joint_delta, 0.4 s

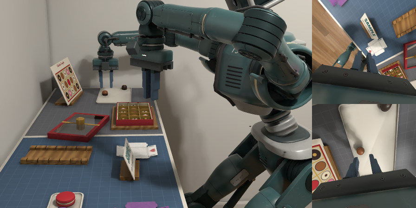R joints 104 72 -107 72 -85 88 -82, 460 -541 55, -1 0 -100, -99 14 1, 32. L joints 125 41 -103 105 -63 93 -85, 410 163 205, -1 1 -100, 54 -84 -1, 16. Torso joints 257. Base. Camera 612 1070 467, -22 -93 -30, -97 23 2

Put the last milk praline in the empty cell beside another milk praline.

R486483501451502492463500 B500500500
